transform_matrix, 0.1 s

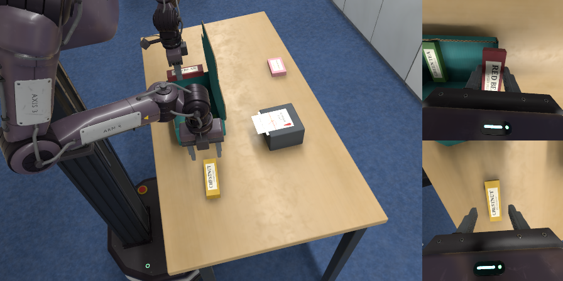R 256 -142 111, 0 0 -100, 99 -12 0, 62. L 227 238 111, 0 0 -100, 5 100 0, 39. Base. Camera 246 -706 860, 3 63 -78, 98 -19 -11
right matrix: 0.120 0.993 0.001 0.256 0.993 -0.120 0.000 -0.142 0.000 0.001 -1.000 0.111; gripper: 0.062
left matrix: -0.999 0.047 -0.001 0.227 0.047 0.999 -0.001 0.238 0.001 -0.001 -1.000 0.111; gripper: 0.039
base: 0.000 0.000 0.000

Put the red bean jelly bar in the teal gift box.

right matrix: 0.120 0.993 0.002 0.255 0.993 -0.120 0.000 -0.142 0.000 0.002 -1.000 0.111
left matrix: -1.000 0.003 -0.002 0.231 0.003 1.000 -0.002 0.195 0.002 -0.002 -1.000 0.112; gripper: 0.029
